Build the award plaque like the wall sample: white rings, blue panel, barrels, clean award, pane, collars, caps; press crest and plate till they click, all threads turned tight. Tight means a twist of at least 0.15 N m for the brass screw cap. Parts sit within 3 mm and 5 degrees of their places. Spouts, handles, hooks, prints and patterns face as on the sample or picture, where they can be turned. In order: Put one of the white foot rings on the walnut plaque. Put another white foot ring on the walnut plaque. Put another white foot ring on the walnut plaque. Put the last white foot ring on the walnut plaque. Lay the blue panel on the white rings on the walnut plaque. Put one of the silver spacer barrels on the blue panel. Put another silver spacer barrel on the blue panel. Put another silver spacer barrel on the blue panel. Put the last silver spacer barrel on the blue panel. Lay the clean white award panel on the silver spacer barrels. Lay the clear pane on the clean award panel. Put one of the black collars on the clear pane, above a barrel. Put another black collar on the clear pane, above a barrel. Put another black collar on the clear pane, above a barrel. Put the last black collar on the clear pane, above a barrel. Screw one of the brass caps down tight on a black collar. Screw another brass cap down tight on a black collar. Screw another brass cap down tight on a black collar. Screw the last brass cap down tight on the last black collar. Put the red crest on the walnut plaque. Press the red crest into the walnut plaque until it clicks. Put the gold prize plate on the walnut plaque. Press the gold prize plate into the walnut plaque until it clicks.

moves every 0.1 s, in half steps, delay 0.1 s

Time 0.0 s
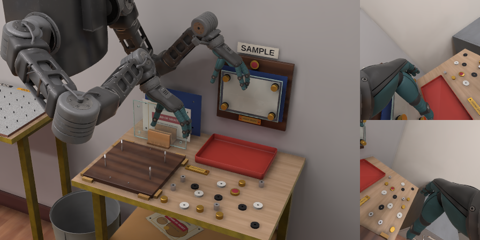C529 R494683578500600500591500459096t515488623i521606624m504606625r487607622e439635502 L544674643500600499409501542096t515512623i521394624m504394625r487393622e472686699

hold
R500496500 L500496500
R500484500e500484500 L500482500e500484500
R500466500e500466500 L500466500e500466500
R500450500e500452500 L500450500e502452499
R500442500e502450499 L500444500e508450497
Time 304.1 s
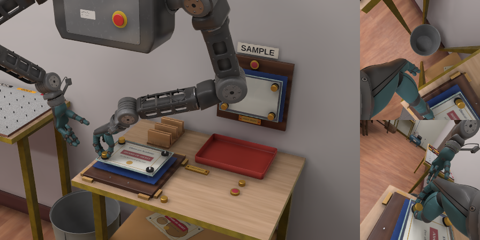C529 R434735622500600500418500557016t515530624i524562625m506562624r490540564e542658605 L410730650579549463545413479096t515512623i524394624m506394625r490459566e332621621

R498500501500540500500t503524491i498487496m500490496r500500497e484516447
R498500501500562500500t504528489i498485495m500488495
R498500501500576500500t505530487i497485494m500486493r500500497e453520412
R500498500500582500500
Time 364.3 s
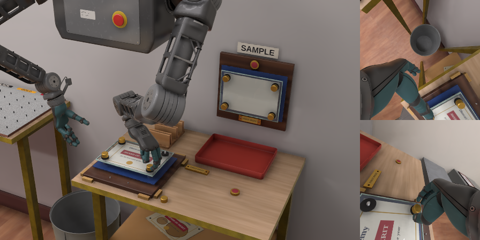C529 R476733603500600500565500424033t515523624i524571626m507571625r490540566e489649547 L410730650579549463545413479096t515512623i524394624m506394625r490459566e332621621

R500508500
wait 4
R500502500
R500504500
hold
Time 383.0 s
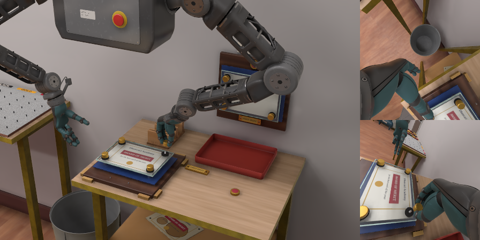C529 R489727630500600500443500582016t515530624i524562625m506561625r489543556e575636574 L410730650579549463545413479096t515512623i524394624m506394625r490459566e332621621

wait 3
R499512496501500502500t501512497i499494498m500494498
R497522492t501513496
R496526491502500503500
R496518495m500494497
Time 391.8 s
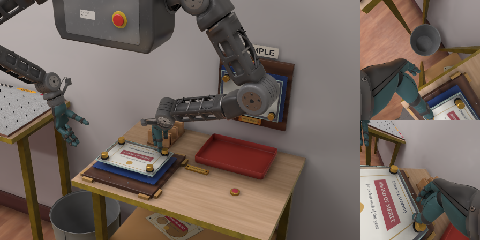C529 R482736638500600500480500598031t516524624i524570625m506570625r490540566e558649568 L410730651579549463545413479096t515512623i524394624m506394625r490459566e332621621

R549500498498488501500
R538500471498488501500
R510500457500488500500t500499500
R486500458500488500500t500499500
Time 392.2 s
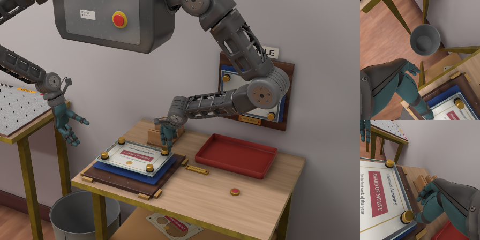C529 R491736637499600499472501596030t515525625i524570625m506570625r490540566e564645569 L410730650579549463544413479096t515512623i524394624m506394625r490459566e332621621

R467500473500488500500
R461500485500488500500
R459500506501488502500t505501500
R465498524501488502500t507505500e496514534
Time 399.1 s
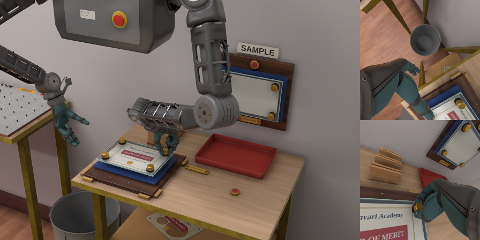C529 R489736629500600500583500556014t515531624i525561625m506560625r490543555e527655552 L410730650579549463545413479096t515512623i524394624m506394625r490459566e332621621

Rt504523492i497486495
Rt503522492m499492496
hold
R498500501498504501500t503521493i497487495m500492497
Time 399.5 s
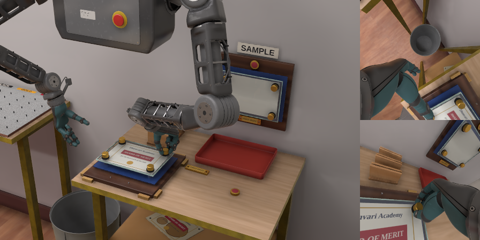C529 R489736629500600500582500557015t516531624i525561626m506561625r490543555e527655552 L410730650579549463545413479096t515512623i524394624m506394625r490459566e332621621

R500500500498518501500t503522493i497486495
R500500500500534500500t503523491i497485494m500491496
R500500500500556500500
R500500500500574500500
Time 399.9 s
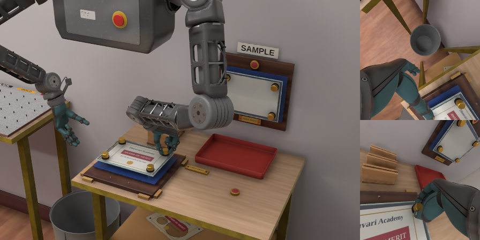C529 R489736629499600500590501543015t515531624i524561625m506561625r490543555e523656552 L410730650579549463545413479096t515512623i524394624m506394625r490459566e332621621

R498500501499584498500t505525491e411510525
R498500501499582498500t505526490i497485494
R501500502500566500500t505529489i496484494m499489495
R500500500500548500500t506532486i496482493m499487494
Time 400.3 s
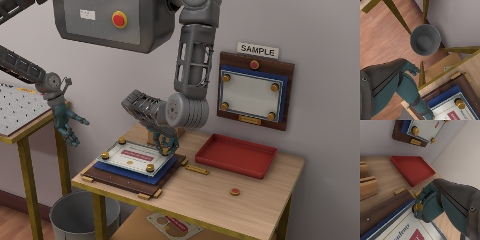C529 R489736629500600499599500489015t514531624i524561625m506561625r490543555e506658556 L410730650579549463545413479096t515512623i524394624m506394625r490459566e332621621

R500500500500526500500t507535484i496480492m500485493
Rt505528489i498483493m500490495
Rt505526491i498484494
Rt503525491m499491496
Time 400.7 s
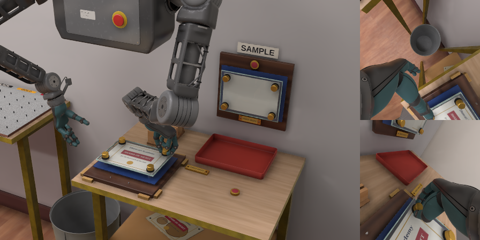C529 R489736629500600499596500473015t516531624i523561625m506560625r490543555e499658558 L410730650579549463545413479096t515512623i524394624m506394625r490459566e332621621

Rt503524491i498485494
hold
Rm501492496
Rt502518494i498488496m500494497
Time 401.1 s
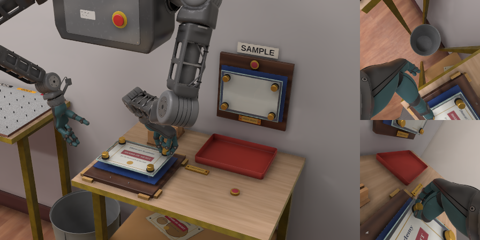C529 R488736629500600499596500473015t515531624i524561625m505560625r490543555e499658558 L410730650579549463545413479096t515512623i524394624m506394625r490459566e332621621

Rt501506498i499496499m500498499
R501498502t500499500i500501500m499501500
Rt500497500i500503500m500503500
R500500500500498500500t500496500i500505500m500505500
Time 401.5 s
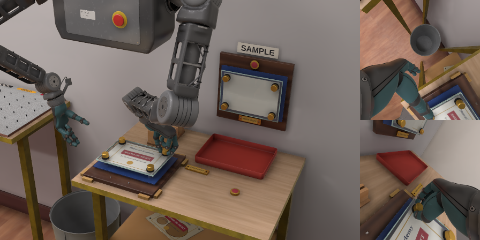C529 R489736629499600500596500473018t515529624i524563626m505562625r490543555e499658558 L410730650579549463545413479096t515512623i524394624m506394625r490459566e332621621

R500500500500480500500t500494500i500507500m500507500r500498505
R500500500500458500500t500496500i500505500m501506500r500499505
R500500500500432500500t500498500i500502500m501503500r500499505e573500477
R500500500500412500500r500499506
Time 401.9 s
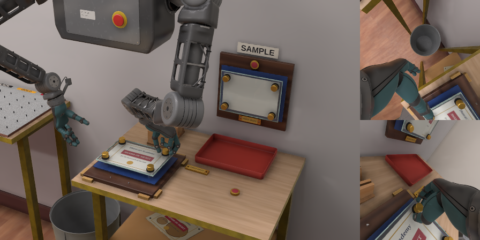C529 R488736629500600499600500492030t515524624i524570626m506569625r490542560e503658557 L410730650579549463545413479096t515512623i524394624m506394625r490459566e332621621

R502500499500400500500t500501500
R502500499501398502500r500499504
R502500499501400502500e621478491
R500500500501400502500
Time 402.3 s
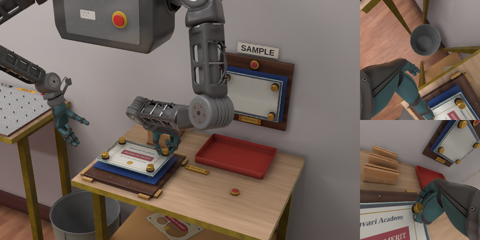C529 R488736629500600500583500556030t515524624i524569626m506569625r490540566e523656552 L410730650579549463545413479096t515512623i524394624m506394625r490459566e332621621

R501500502501398502500
R500500500501402502500t500505500i500493500m500495500
R502500499500418500500t500503500i500497500m500499500e591470524
R500500500500440500500t501517496i499491498m500493498r500501498
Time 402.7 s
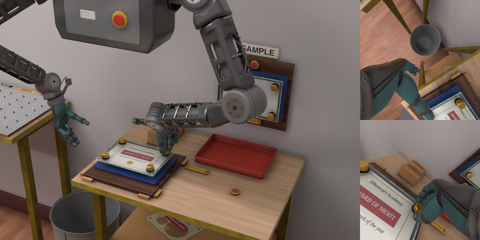C529 R489736629500600500529500596024t515527624i524566626m506567625r490540566e546650554 L410730650579549463544413479096t515512623i524394624m506394625r490459566e332621621

R500500503500468503500t500504500i500494499m500496500r500501500
Rt500497501i501500500r500500501
Rm500500501
R500500500500502500500t501516495i498493498m500495498r500500499
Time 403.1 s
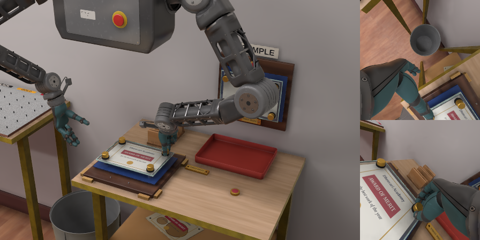C529 R489736629499600500508500600020t515528625i524564625m506563625r490540566e555647557 L410730651579549463545413479096t515512623i524394624m506394625r490459566e332621621

Rt503533487i497483495m499487494r500500497
R500500500500504500500t505541479i496478491m499482490
R501498502500518500500t505538480m499482490r500500497
R501498502500536500500t506539480i497478491m499481490r500500497
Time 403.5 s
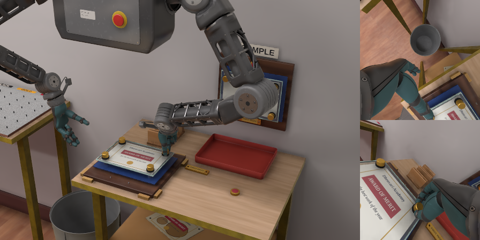C529 R489736629499600500511500599015t514532624i523562625m506562624r490540564e554647557 L410730650579549463545413479096t515512623i524394624m506394625r490459566e332621621

R498498501500558500500t506536483i498479492m499483492r500500497
R500498503500574500500t506528488i498483494m501488495r500500497e422528484
R496498505500582500500t506529487i495482493r500501497
R496498505500582500500t507531486
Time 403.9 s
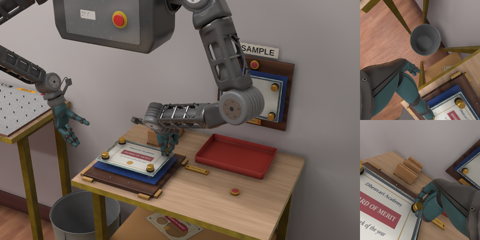C529 R489736629500600500550500587012t513533623i525562625m504558623r490541560e544651553 L410730650579549463545413479096t515512623i524394624m506394625r490459566e332621621

R496498505498570501500t508532485i496481492m501489494r500501497
R498498504498552501500t508531486i497482493
R498498504500528500500t508530487m501488494r500501498
hold
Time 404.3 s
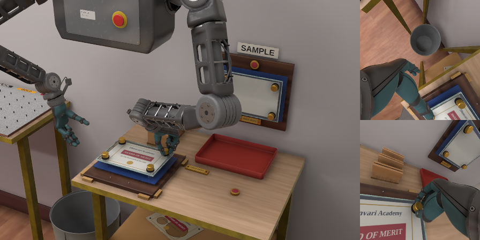C529 R489736629500600500581500558012t512533623i526561625m505559624r490542556e528655551 L410730650579549463545413479096t515512623i524394624m506394625r490459566e332621621

Rt509529488m500489495r500501500
hold
Rt509528488i495483493
Rt509527489m500490495
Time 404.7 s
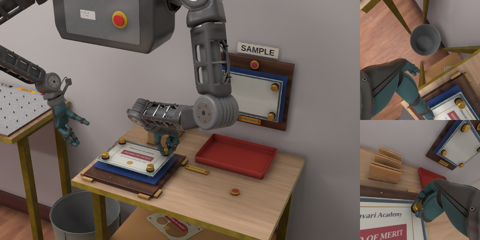C529 R489736629501600500582500557012t512533624i526561625m506560624r490543556e526655551 L410730650579549463545413479096t515512623i524394624m506394625r490459566e332621621

hold
R499498506500506503500t509528488
R498498504500518503500e485504507
R500498503500534500500
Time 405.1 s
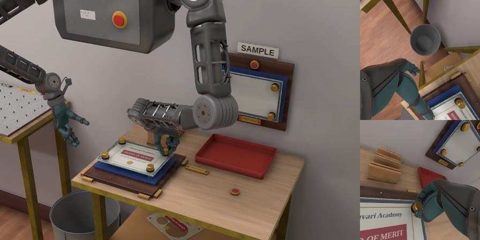C529 R489736629500600500584500554013t514533624i524562625m506559624r490543556e526655551 L410730650579549463545413479096t515512623i524394624m506394625r490459566e332621621

R500498503500546500500t507529487i497481493m500489495
R498498504500548500500
R499498506501542502500
R499498506501530502500
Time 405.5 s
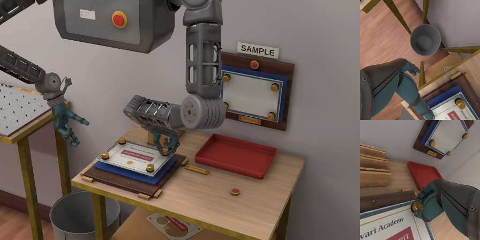C529 R489736628500600500596500528013t515533624i526562625m506559624r490543556e517656552 L410730650579549463545413479096t515512623i524394624m506394625r490459566e332621621

R501498504500516500500t508527489i495483493m499491496
hold
hold
R501498504501500502500t507526489m500492496
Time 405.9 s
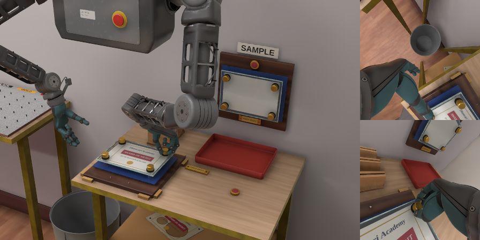C529 R488736628500600499598500518013t515532624i525562625m506559624r490543556e512657553 L410730650579549463545413479096t515512623i524394624m506394625r490459566e332621621

hold
hold
R501498504500502500500
R501498504500516500500
R500498503501534502500t506527489i496482493e469504511
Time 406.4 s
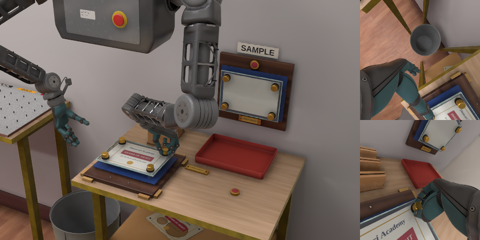C529 R489736628500600500598500518013t516532624i524562625m506558624r490543556e512657553 L410730650579549463545413479096t515512623i524394624m506394625r490459566e332621621

R501498504501566502500
R502498503500590500500
R502498503500588500500t505529488
R502498503500568500500e456502534
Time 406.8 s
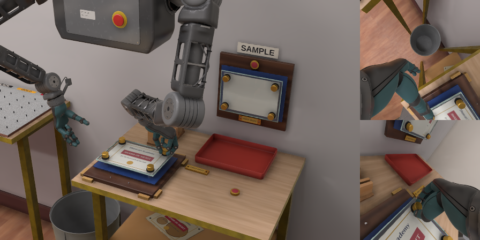C529 R488736628500600500598500478013t516532624i523562625m506558624r490543556e501657557 L410730650579549463545413479096t515512623i524394624m506394625r490459566e332621621

R504498502500538500500
hold
Rt506530487i498481493m500490496
hold
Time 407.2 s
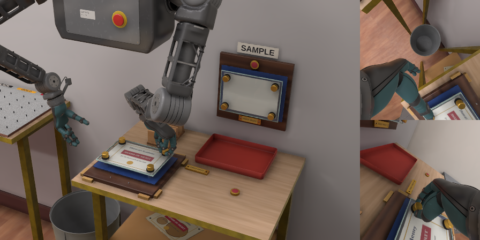C529 R488736629500600500586500449014t515532624i523562625m506560624r490543556e494658561 L410730651579549463545413479096t515512623i524394624m506394625r490459566e332621621

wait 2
Rt506528488i496483493m499492496
Rt504520493i497488495m499494497
R502498503t501506498i499496499m500498499
Rt500499500i500501500m501502500
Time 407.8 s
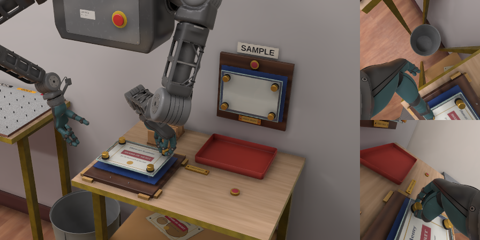C529 R488736629500600500586500449014t515531624i525562625m506559624r490543556e494658562 L410730650579549463545413479096t515512623i524394624m506394625r490459566e332621621

R502498506t500497500i500503500m501504500
R503500508500496500500t500495500i500505500m500506501
R501500504500478500500t501494500i499507500m500509501r500498505
R500500500500452500500i499505500m500508501r500499505
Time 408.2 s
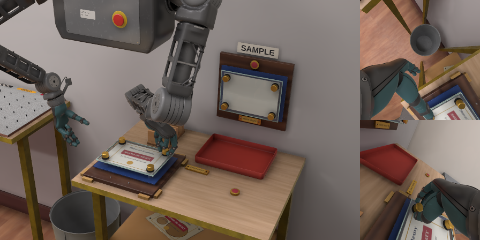C529 R489736630500600500587500451024t515527624i525566625m506564625r490543556e495658562 L410730650579549463545413479096t515512623i524394624m506394625r490459566e332621621

R500500497500424500500t500498500i499502500m500504500r500499505e574504469
R502500499501404502500r500499505
R502500499501394502500t500501500m500499500r500499505
R500500500500390500500e619490475
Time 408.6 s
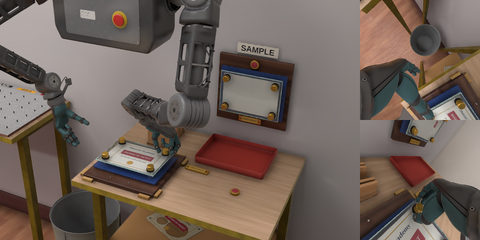C529 R489736630500600500600500503031t515523624i524569625m506570625r490541564e507658557 L410730651579549463545413479096t515512623i524394624m506394625r490459566e332621621

R500500500500390500500
R501500502500392500500
R502500499501392502500e625470502
R500500500501396502500t500507500i500492500m500493500
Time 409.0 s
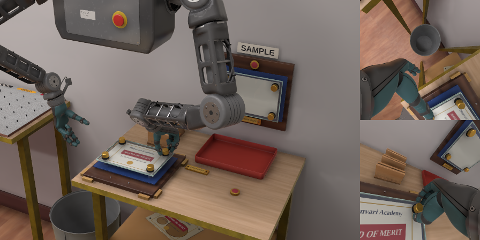C529 R488736629500600500570500571030t515524624i524569625m507569625r490541566e531655553 L410730650579549463544413479096t515512623i524394624m506394625r490459566e332621621

R503500500501416502500t500504499i499497499m500498499
R500500500498440501500t501518495i499491497m499491497r500500498
R498500501498468501500t500499500i500495500m500495500r500499500
Rt500496501i500502501m500497501r500500501
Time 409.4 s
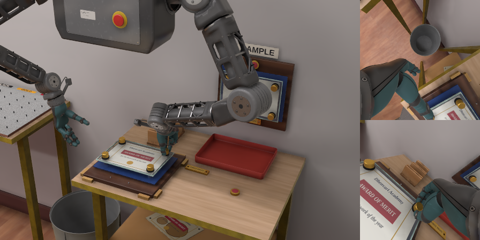C529 R489736629500600499524500597018t515531623i524564624m506564624r490541565e550650556 L410730650579549463545413479096t515512623i524394624m506394625r490459566e332621621

R498500501501500502500t501511497i499496499m500497499r500500499
Rt503528489i498489495m499490494r500500497
Rt503529488i498487495m499489493r500500497
R498498501500506500500t502525490i498488496m500488494r500500497
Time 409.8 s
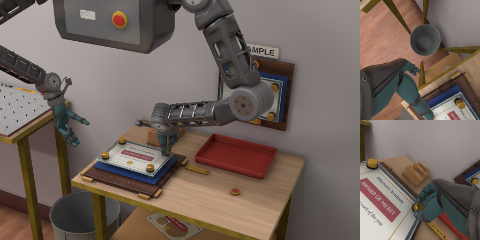C529 R489736629500600500523500597016t516532623i524563625m505562624r490540564e551649556 L410730650579549463545413479096t515512623i524394624m506394625r490459566e332621621

R500498503500520500500t503526490i498486496m500487495r500500497e484508499
R500498503500538500500t503527489m500486494
R500498503498558501500t504529488i498485495r500500497
R498498501498574501500t506534484i497484493m500485492
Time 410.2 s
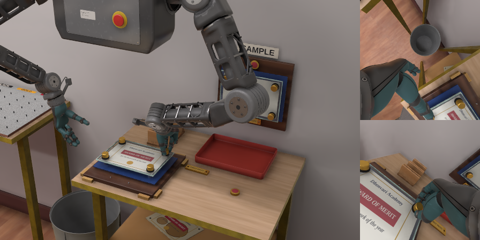C529 R489736629500600500539500592015t513532623i524562625m505561624r490540560e548650556 L410730650579549463545413479096t515512623i524394624m506394625r490459566e332621621

R498498501500584500500t508537482i497482493m500483491r500501497e408526492
R498498501500582500500m500482491
R501498502499568498500t511537481
R500498500497550500500t513537481i496485493m498481490r500501499
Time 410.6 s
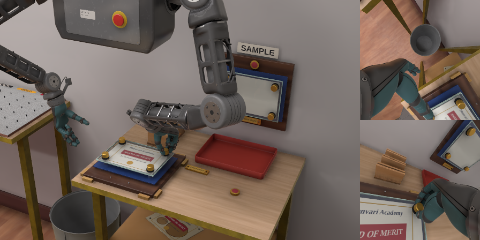C529 R488736629499600501581500559013t509533623i525560624m508562625r490541557e531655554 L410730650579549463545413479096t515512623i524394624m506394625r490459566e332621621

R500498500498528501500
Rt516536482i497486494r500501499
hold
hold
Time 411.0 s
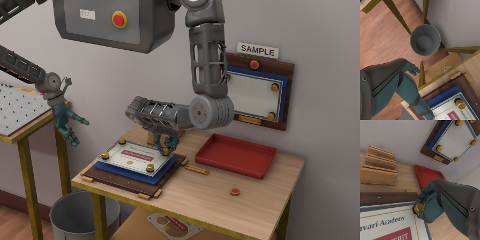C529 R488736630500600500590500544013t508533623i524560624m508563625r490542556e523657554 L410730651579549463545413479096t515512623i524394624m506394625r490459566e332621621

Rt517536481r500501500
hold
Rt517536482
hold
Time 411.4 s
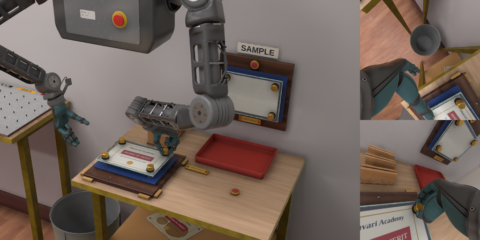C529 R488736629500600500589500545014t511533623i525560624m508563625r490543556e523657554 L410730650579549463545413479096t515512623i524394624m506394625r490459566e332621621

R501496502
Rt516536482
hold
hold
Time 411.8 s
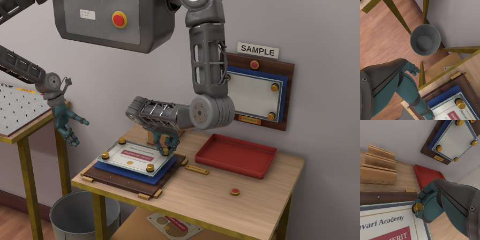C529 R489736629500600500589500545014t512532623i525561624m508563625r490543556e524657553 L410730650579549463545413479096t515512623i524394624m506394625r490459566e332621621

Rt516536482i496485494
hold
R500498503500502500500
R500498503500512500500
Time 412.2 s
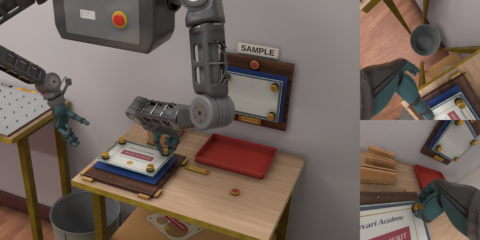C529 R489736629500600500589500545015t515532624i523562625m508563625r490543556e524657553 L410730650579549463545413479096t515512623i524394624m506394625r490459566e332621621

R500498500500528500500t514537480i498483493m497480489
R500498500500542500500
R498496504500550500500
R499496508500548500500t509538480i496480492m499487493e452508516
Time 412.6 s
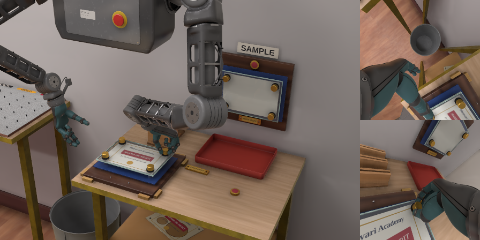C529 R489736628500600500596500527013t521532623i524563625m506557623r490543556e519657554 L410730650579549463545413479096t515512623i524394624m506394625r490459566e332621621

R500496510500538500500
R502496509500524500500t506537480i496479491m500490495
Ri497478491m500495498
hold
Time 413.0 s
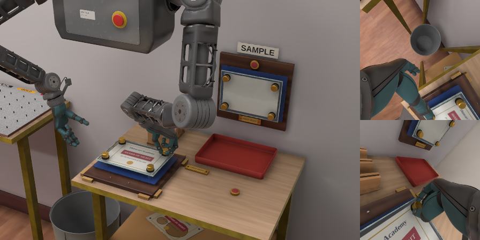C529 R488736628500600499600500505011t520533623i523564625m505554621r490543556e511658556 L410730650579549463545413479096t515512623i524394624m506394625r490459566e332621621

Rt506536481m500495498
Rt505534482m500496498
Rt505533484i495479492m501497499
Rm500498499
Rt504528487i496483493
R502496506t502512496i498492498m500499499
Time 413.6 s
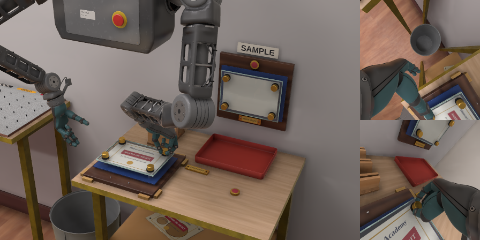C529 R488736628500600499600500504011t520533623i526564625m505554622r490543556e510658556 L410730650579549463545413479096t515512623i524394624m506394625r490459566e332621621

R501496502t500499500i501500500m500500499
Rt500497500i500502500m500502500
R501498502501500502500t500496499i500504499m500504500
Rt499493500i499507500m500511502r500498504
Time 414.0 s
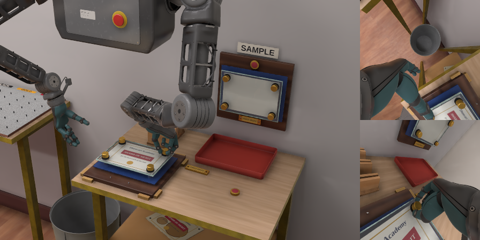C529 R488735628500600500600500504016t519530624i526566625m505556622r490543556e510658555 L410730650579549463545413479096t515512623i524394624m506394625r490459566e332621621

R501500504t497494501i499506500m501513503r500499505
R502500506t497497501i498500500m501511503r500499505
R500500507m501504502r500499505
R501500504500486500500t498500500r500499505
